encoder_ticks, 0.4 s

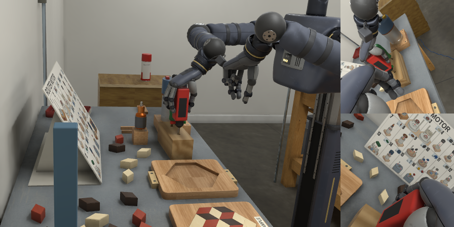R joints 87 7 -91 83 50 -82 86, 602 64 160, 2 3 -100, 100 -9 2, 36, tips 15 21 124, 20 71 126, 4 71 125, -13 69 122, -28 87 110. L joints 78 56 -59 83 113 -92 -60, 531 290 257, 0 0 -100, -2 100 0, 30, tips 15 -25 124, 24 -69 125, 7 -70 125, -10 -40 66, -21 -39 59. Torso joints 742. Base. Camera 1144 1195 509, -39 -88 -28, -92 39 7
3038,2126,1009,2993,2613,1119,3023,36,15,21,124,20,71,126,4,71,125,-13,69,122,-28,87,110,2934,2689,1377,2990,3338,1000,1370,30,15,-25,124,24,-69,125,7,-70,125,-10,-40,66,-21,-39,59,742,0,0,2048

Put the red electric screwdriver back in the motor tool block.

3038,2127,1010,2998,2611,1117,3025,38,16,18,124,20,74,126,5,73,125,-13,72,122,-28,90,109,2933,2690,1378,2991,3338,1001,1370,29,15,-25,124,23,-69,125,7,-70,125,-10,-41,66,-21,-39,60,743,0,0,2048
